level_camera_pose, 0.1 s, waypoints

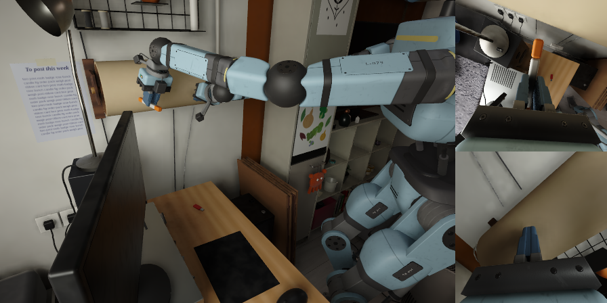R -117 229 986, -61 26 75, -75 -48 -45, 0. L -258 210 822, -38 91 19, 73 17 67, 13. Camera 694, 1 43 90, 100 -1 0
R471557496439526575425452455000 L435552456462591519573517567013

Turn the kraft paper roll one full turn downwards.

R468534500445552565418453467000 L435552456462591519573517567000
